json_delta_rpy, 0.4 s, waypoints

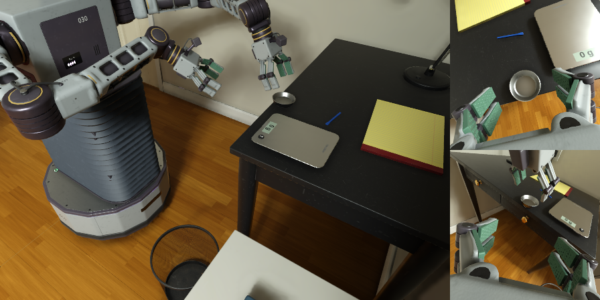R 563 174 829, 72 42 -55, 50 -86 -1, 101. L 740 286 835, 51 0 -86, 0 -100 0, 102. Camera 1074 -563 1335, -40 62 -67, 84 55 1

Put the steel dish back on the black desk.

{"right": {"position": {"x": -0.1, "y": 0.0, "z": 0.1}}, "left": {"position": {"x": 15.1, "y": 4.0, "z": -58.6}}}
